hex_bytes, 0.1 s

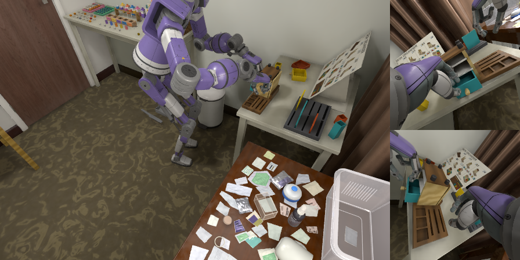R 306 717 915, 17 98 5, 95 -18 26, 17, tips 15 31 124, 24 63 125, 6 63 125, -10 40 66. L 323 760 1119, 22 96 -20, -80 29 53, 15, tips 15 -32 124, 24 -62 126, 6 -62 125, -10 -40 66. Base. Camera 1590, -2 74 68, 100 3 0

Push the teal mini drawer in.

800800800800800800D1D80080080080080080080080080080080080082E8967D18797E481CD83800800800800800800800800800800800800800800800
